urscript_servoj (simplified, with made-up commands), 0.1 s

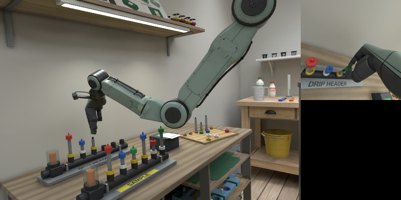R joints -3 33 87 -27 -91 37, 755 -38 162, 1 -3 -100, 75 -66 3, 10, tips 21 36 148, 21 74 150, 9 54 76, -14 52 68. Torso joints 655. Base. Camera 102 762 378, 40 -91 -10, -92 -40 -6
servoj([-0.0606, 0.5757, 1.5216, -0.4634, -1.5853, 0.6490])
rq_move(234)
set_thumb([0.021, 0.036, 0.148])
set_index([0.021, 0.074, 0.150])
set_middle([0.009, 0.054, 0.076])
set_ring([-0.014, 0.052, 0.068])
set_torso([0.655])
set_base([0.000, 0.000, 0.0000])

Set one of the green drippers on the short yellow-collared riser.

servoj([-0.0687, 0.5788, 1.4995, -0.4642, -1.5647, 0.6672])
rq_move(255)
set_thumb([0.022, 0.048, 0.145])
set_index([0.022, 0.063, 0.147])
set_base([0.000, 0.000, -0.0001])
